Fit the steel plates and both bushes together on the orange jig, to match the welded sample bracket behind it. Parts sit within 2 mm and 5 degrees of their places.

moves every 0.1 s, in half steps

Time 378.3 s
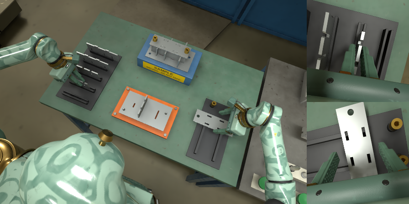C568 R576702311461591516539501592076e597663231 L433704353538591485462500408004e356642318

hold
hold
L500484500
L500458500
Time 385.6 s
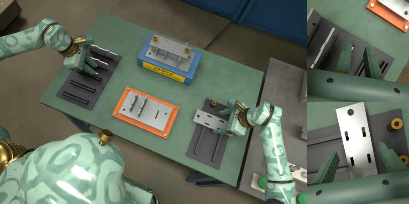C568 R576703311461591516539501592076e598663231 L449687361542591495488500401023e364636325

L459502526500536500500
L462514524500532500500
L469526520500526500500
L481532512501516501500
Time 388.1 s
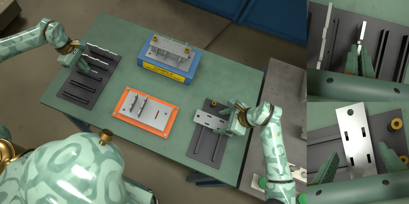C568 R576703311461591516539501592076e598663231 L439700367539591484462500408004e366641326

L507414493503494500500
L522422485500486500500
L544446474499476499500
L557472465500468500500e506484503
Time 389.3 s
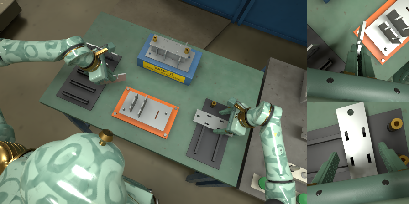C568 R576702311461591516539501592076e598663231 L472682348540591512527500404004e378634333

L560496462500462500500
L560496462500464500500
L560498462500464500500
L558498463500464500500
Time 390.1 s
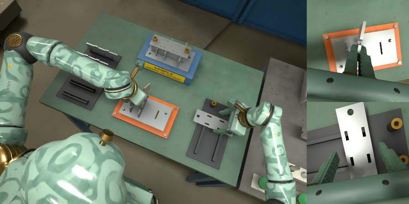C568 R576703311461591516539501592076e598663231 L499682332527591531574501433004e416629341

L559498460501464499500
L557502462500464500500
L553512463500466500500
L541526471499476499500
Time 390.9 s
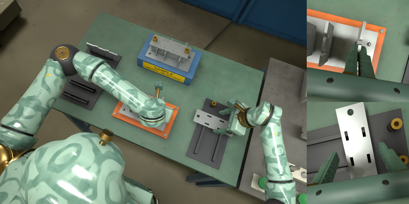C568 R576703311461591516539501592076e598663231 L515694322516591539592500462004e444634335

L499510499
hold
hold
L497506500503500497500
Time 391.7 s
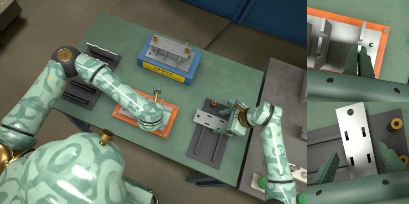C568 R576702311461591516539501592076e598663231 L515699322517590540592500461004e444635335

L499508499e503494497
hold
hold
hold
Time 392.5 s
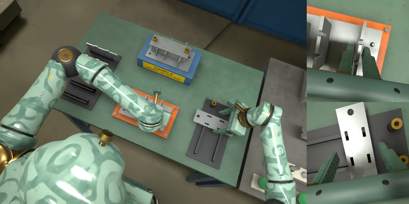C568 R576703311461591516539501592076e597663231 L515700322517590541592500461017e444634335

L500484500
L500460500
L491444508500496500500
L478442523500486500500
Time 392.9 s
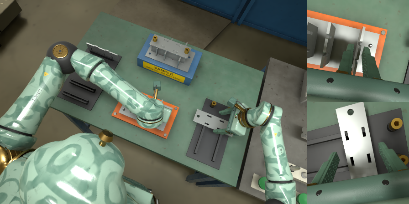C568 R576703311461590516539501592076e597663231 L513691323516590541593500463017e443629335

L466454539500476500500
L454480553500468500500
L448496558500464500500
L446498560501464501500
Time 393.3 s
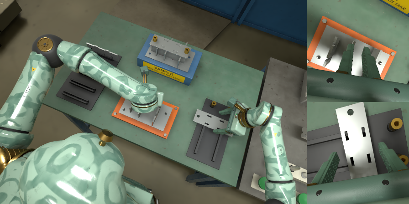C568 R576703311461590516539501592076e597663231 L503687335506590543599500487017e435626337

L446498560501464501503
L446498560501464501500
L446498560501464501500
L446500557500466500500
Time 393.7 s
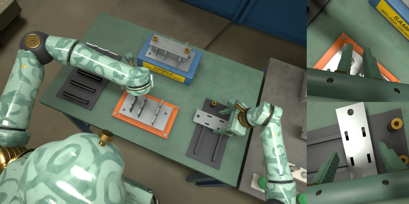C568 R576703311461590516539501592076e597663231 L491687348493590544599500514020e426625339

L446500557500464500500
L446498557503464500500
L446498557501464501500
L446500557501464501500
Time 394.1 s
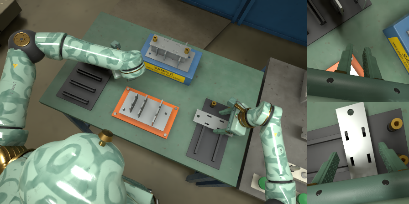C568 R576702311461590516539501592076e597663231 L479687361482590541591500541020e419625340

L448500558501464501500
L446498557501464501500
L448498556500464500503
L448498556501466499500
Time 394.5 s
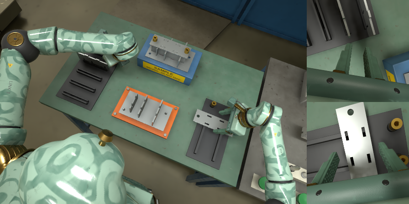C568 R576702311461591516539501592076e597663231 L467687374471589534577500564023e414626340

L448500556503466500500
L448498556501464501500
L449498557500464500500
L449498554500464500500
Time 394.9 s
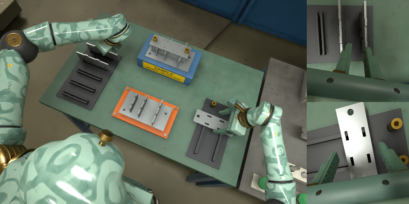C568 R576703311461591516539501592076e597663231 L456687387463589525556500583023e412627341

L451504553501466501500
L457514547501470501500
L469526534503478500500
L485532516503490500500
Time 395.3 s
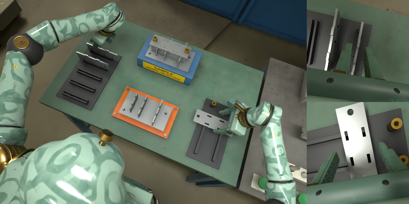C568 R576703311461591516539501592076e597663231 L447691396458589517538500592023e414631341

L496524504
L500510500
L500502500500500500500
hold
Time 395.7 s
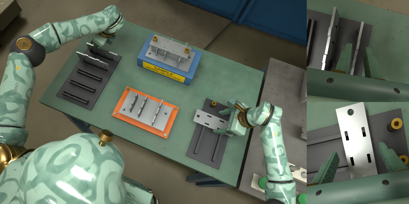C568 R576702311461591516539501592076e597663231 L447694396458589517538500592023e415633341

hold
L501512499
L501524499
L499528499
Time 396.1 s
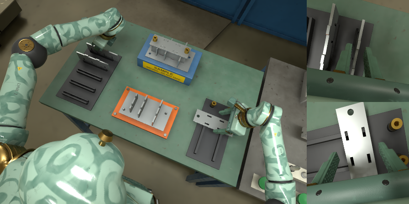C568 R576703311461591516539501592076e597663231 L447697396458589517538500593023e415635341

L499528499
L499526499
L500520500
hold
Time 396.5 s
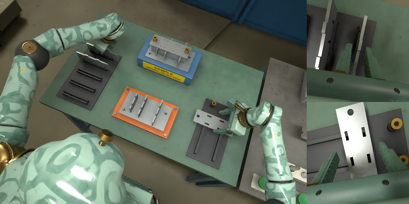C568 R576703311461591516539501592076e597663231 L447703396458589517538500592023e416638341

hold
L500498497501500499477
hold
hold
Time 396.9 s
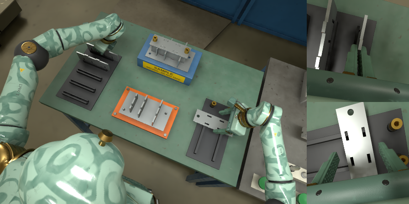C568 R576703311461591516539501592076e597663231 L447703396458589518538499592005e415638341

hold
L500494500
L500472500
L499442499500502500500
L500418497
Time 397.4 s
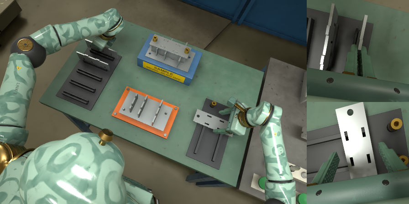C568 R576703311461591516539501592076e597663231 L447694396458589518539500592005e414635341

L503408492500506500500
L508428479500518500500
L512454465500528500500
L513476458500534500500
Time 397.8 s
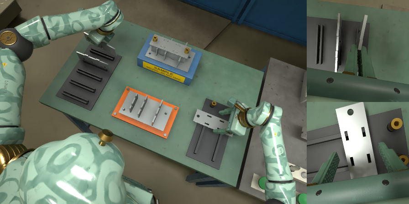C568 R576703311460590516539501592076e597663231 L449681391462589525553499585005e410625340

L515488457500536500500
L515496457499536501500
L515496457499536501500
L516494455500538500500
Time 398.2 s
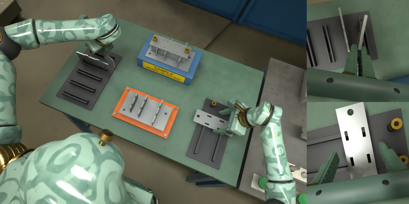C568 R576703311460590516539501592076e597663231 L453681382469589534575500566005e403622339

L516494455500538500500
L516494455500536500500
L516496455500536500500
L518496457499536499500
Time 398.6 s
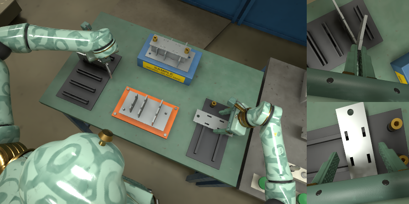C568 R576703311460590516539501592076e597663231 L457680372481589542591500542005e397621338

L518496457499536499500
L518496460500536500500
L520496463500536500500
L523496466500536500500
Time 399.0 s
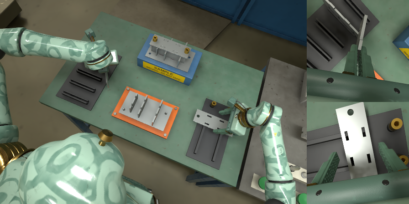C568 R576703311461591516539501592076e597663231 L461680364493589546599500516005e394621337

L523496469500538500500
L524496473499536501500
L527496476500536500500
L529498479500536500500
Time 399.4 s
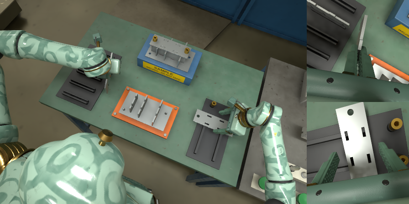C568 R576703311461591516539501592076e597663231 L467679358506589546599500487005e392622337

L529498479500538500500
L529496479500538500500
L529496482500536500500
L529498482500536500500
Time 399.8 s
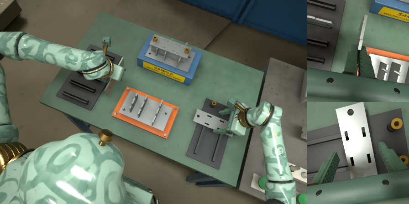C568 R576702311461591516539501592076e597663231 L474679354518589542592501460005e393623337

L528498480500536500500
L528496480499536499500
L529496479499538499500
L528498477500536500500
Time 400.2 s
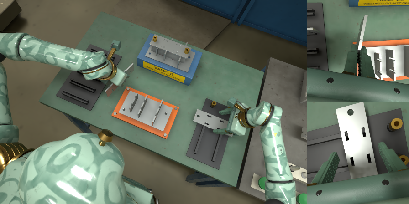C568 R576703311461591516539501592076e597663231 L481679350529589535577501436005e393625338

L527498476500536500500
L527496476500538500500
L525496474500536500500
L524498473500536500500
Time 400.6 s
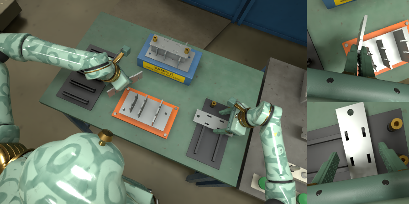C568 R576703311461591516539501592076e597663231 L487679344537589526556501417005e394626338

L523498471500536500500
L523496471500536500500
L523496469500536500500
L521498467499538499500
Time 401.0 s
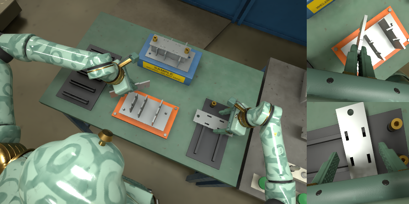C568 R576703311461591516539501592076e597663231 L492679338543589514530501405005e397627339

L521498467499536499500
L520496468500536500500
L521496467500536500500e521494502
L520498466500536500500
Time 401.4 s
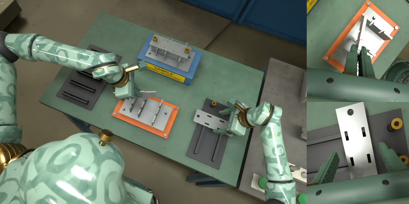C568 R576703311461591516539501592076e597663231 L497679331545589502502501400005e400627340

L519496467500536500500
L520496468500538500500
L520498468500538500500
L518498470500534500500
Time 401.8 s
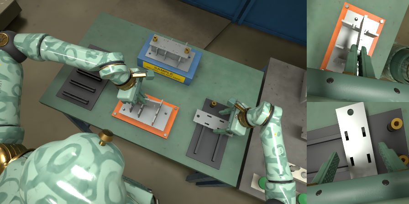C568 R576703311461591516539501592076e597663231 L502680324543590489474501404005e406628340

L515498472500530500500
L508508482500520500500
L503518489500510500500
L500512494
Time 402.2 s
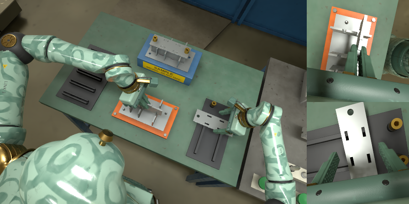C568 R576703311461591516539501592076e597663231 L504682320541590483461500408005e409629341

L499502499
hold
hold
L499510501
L499520501
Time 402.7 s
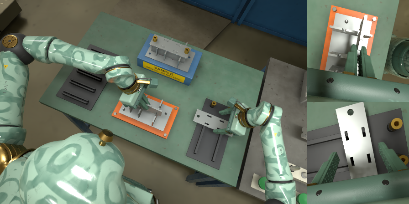C568 R576703311461591516539501592076e597663231 L503684321541590483461500408005e410630341

L499526501
L500526500501500499500
L500526500
L499526499
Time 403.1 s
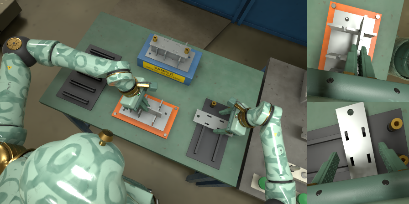C568 R576703311461591516539501592076e597663231 L504691321542589484461501408005e410634341

L499522499
L499518499
L499520499
L499524501500500500500
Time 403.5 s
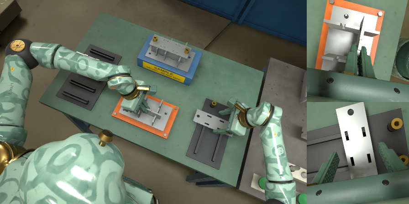C568 R576702311461591516539501592076e597663231 L503696321541590484461501408005e410637341

L499522501
L500516500
L500508500
hold
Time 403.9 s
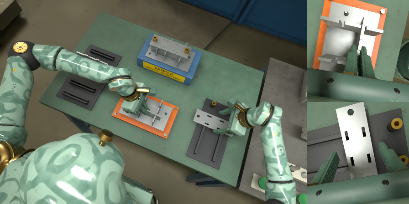C568 R576702311461591516539501592076e597663231 L503699321541590483461501408005e410639341

hold
L500502500500500500512
hold
hold
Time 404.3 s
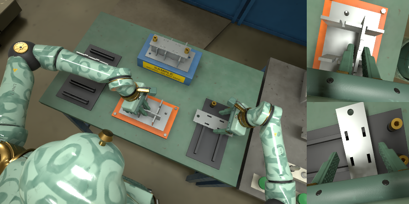C568 R576703311461591516539501592076e597663231 L504700321541590483462501408017e410639341

L499498499
L499484499
L499462499
L491446508
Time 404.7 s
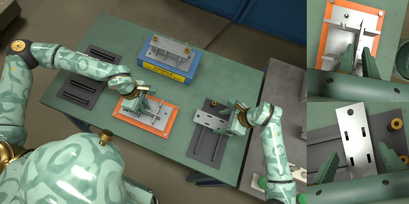C568 R576703311461591516539501592076e597663231 L503694321541589483461501408017e410637341

L475440523
L457454542
L442478561
L433496569500500500503
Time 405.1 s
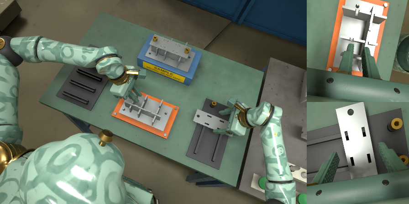C568 R576703311460590516539501592076e597663231 L493686332542589483462501408017e400633340

L430500572
L430500572
L431500573e454492485
L431500573500500503500e460492485
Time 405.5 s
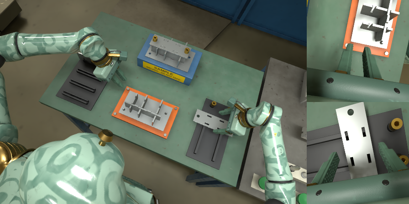C568 R576703311461590516539501592076e597663231 L477687348541589483461501408020e386633337

L430498572
L430498572
L431498573501500501503
L431500573
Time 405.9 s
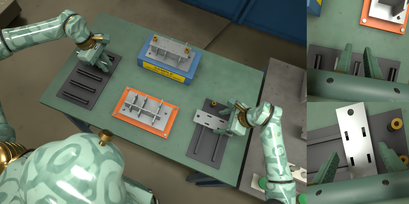C568 R576702311461591516539501592076e597663231 L462686364541590483461500408023e379633334

L433500572
L434506568
L443516560
L460526542
